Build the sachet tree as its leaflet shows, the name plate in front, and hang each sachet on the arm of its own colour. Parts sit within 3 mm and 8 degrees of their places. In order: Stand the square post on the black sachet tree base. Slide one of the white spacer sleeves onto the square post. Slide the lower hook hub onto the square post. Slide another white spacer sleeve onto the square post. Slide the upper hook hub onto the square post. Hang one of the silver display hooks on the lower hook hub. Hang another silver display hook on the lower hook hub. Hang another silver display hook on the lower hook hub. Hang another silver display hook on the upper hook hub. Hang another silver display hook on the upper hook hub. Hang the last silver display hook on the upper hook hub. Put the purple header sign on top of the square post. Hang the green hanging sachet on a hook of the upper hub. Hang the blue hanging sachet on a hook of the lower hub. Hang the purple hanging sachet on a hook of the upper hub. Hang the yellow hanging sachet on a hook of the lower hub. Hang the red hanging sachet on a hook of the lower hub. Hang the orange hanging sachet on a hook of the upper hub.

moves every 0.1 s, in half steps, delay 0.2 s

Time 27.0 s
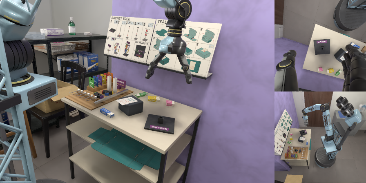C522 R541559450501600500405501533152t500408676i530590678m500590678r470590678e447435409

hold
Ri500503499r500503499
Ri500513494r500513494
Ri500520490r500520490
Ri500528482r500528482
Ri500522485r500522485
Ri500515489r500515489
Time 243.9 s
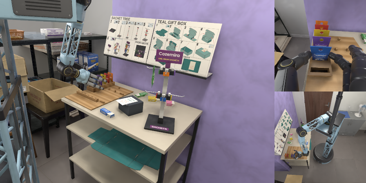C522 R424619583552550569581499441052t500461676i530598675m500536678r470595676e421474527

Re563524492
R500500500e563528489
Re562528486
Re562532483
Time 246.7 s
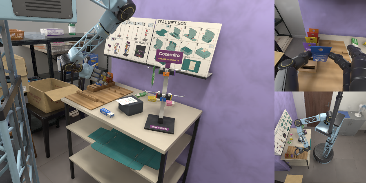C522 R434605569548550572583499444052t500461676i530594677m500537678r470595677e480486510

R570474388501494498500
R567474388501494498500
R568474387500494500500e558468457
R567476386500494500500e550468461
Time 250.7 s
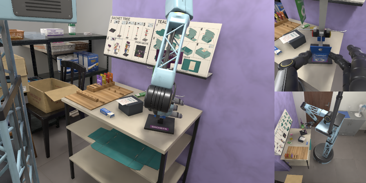C522 R536597447518551584598500479052t500461676i530594677m500537678r470595677e536465450

R506504531e492494519
R503502521e494498513
R502502508e496500509
R502500501
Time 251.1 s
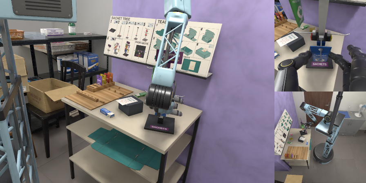C522 R537598454518551584598500479052t500461676i530594677m500537678r470595677e535463453

R500502500
hold
hold
hold
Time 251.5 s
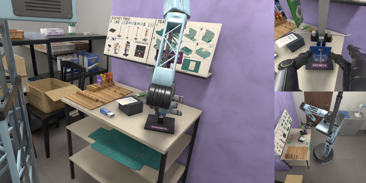C522 R538598455518551584598500479052t500461676i530594677m500537678r470595677e534463455

Rt500503499m500496499
Rt500501500m500499500
Rt500499500m500501500
hold
Rt500499500m500501500
Rt500498500
Rt500494500i500502499m500504500r500502499
R499500497t500490500i500516491m500508500r500516491
R498498489t500492500i500517491r500519489
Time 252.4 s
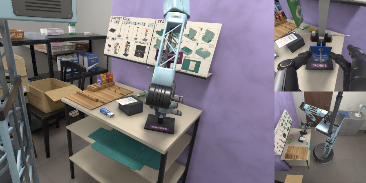C522 R538598455518551584598500479057t500459676i530594677m500539678r470595677e534463455

R496496481t500496500i500517490m500504500r500519488
R494494469i500516489r500515489
R489492462i500513490r500512491
R481486446i500510492
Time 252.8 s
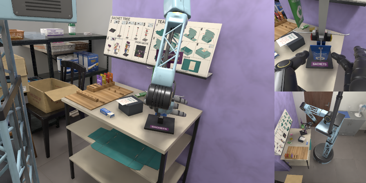C522 R537598453518551584598500479071t500451676i530612667m500546678r470614665e535463454

R466480439499502502500r500504496e510510471
R436472448499506502500e507508478
R407468474499508502500r500501499
R387472514500510500500r500505496e512486467
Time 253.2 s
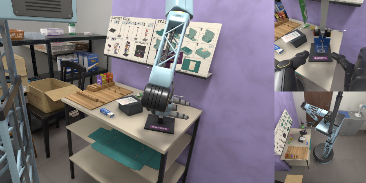C522 R532595442519551584597500478071t500451676i530624658m500546678r470623659e537464448

R386478549500512500500r500505496
R391488574499512502500
R397496590499510502500e482518548
R405500603499510502500e477522557
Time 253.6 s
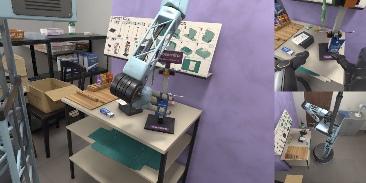C522 R511590445527552581595499469071t500451676i530624657m500546678r470625657e538463444

R410506603499510502500e472528563
R416508605499510502500e473526559
R420512610499508502500e470526559
R425514613499508502500e467528557
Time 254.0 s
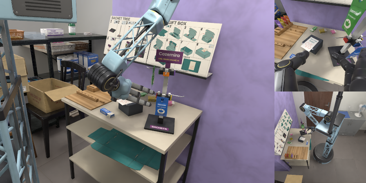C522 R492590465532553578593499462071t500451676i530624657m500546678r470623658e534467455

R426518614500508500500e465532560
R429518614500508500500e464532558
R431520615497508501500e460530557
R433522614497506501500e457528558
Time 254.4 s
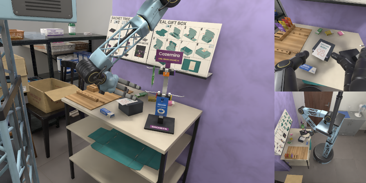C522 R477593488537554576590499456071t500451676i530624657m500546678r470623658e527473466

R434522617499506502500e452530557
R437524617499506502500
R438524618499506502500
R437524617500506500500
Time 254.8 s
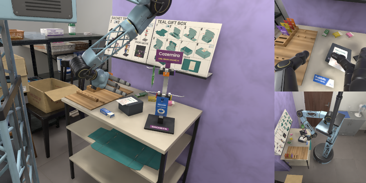C522 R464598512541555573587499451071t500451676i530624657m500546678r470623658e519480478

R437524617500506500500
R437524617499506502500
R438524618499504502500
R437524617499504502500e431526553
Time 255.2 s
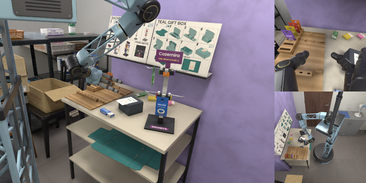C522 R452603535545555570585498447071t500451676i530624657m500546678r470623658e508487488

R437522617499504502500
R435522615499504502500
R435520613499504502500
R433516604
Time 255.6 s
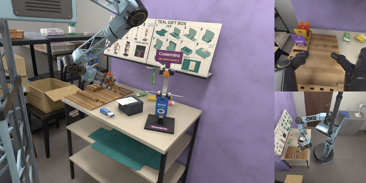C522 R439608559548556568582498443071t500451676i530624657m500546678r470623658e495493498

R437512595500502500500
R453508567e435500536
R471504541502500501500e456492526
R489498517
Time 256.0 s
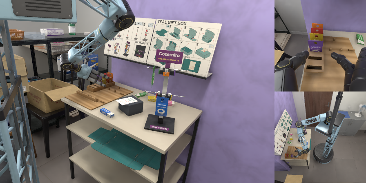C522 R426612579550556566581498441071t500451676i530624657m500546678r470623658e479498507

hold
hold
hold
R500500500
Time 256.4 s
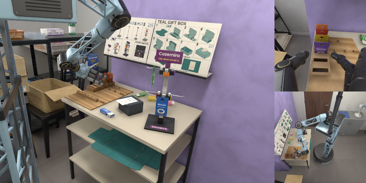C522 R424612583549556566581499441071t500451676i530624657m500546678r470623658e473497510

R502502501
R505504503
R512510511499500502500
R519518518499502502500
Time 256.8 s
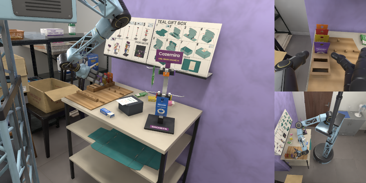C522 R424612583549556566581499441071t500451676i530624657m500546678r470623658e473497510

R523522523
R522524524
R521520523
R517516518
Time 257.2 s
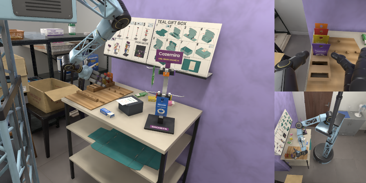C522 R428616586550557566580499440071t500451676i530624657m500546678r470623658e474499510

R512512515499500502500
R506508509
hold
hold
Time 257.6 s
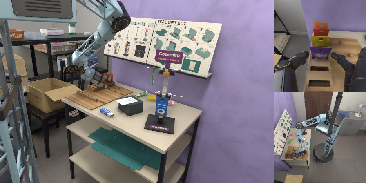C522 R431619590549557565580499440071t500451676i530624657m500546678r470623658e473500509

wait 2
Rt500502500m500498500
Rt500505500m500495500
hold
Rt500505500m500495500
Rt500505500m500495500
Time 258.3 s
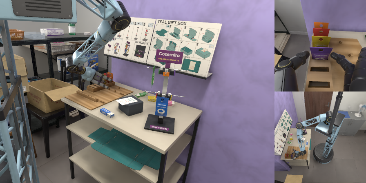C522 R431619590549558565580499440067t500453676i530624657m500544678r470623658e473500509

Rt500505500m500495500
Rt500505500m500495500
Rt500501500m500499500r500501499
Rt500503499i500499501m500494499r500499500
Rt500506499i500494505m500490498r500495504
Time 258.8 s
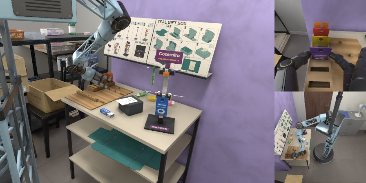C522 R431619590549558565580499440057t500459676i530624657m500539678r470623658e473500509

Ri500490508r500492507
Rt500507499m500490498r500493506
R500498500i500492506r500494504
R500492500i500492505r500495504
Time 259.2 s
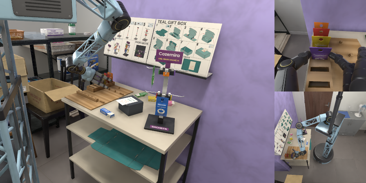C522 R431619590549558565580499440054t500459676i530617663m500537678r470615665e473500509

R500484500i500492505r500497502
R500474500i500492505
R502468501i500492505
R500464500i500492505r500499501
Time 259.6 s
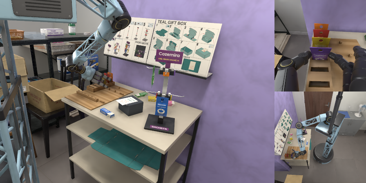C522 R431618590549558565580499440053t500460676i530608669m500536678r470608670e474500509

R504462498i500493504r500498501
R518458488500494500500
R537452477501488498500r500500499
R557446461500482500500
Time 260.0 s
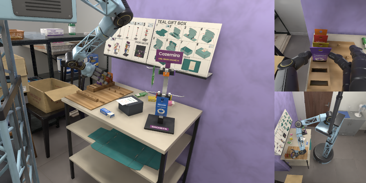C522 R431610590549558565580499441052t500460676i530600675m500536678r470606672e476495510

R571436451500478500500
R583428445500476500500
R590424440500472500500
R595424436500470500500
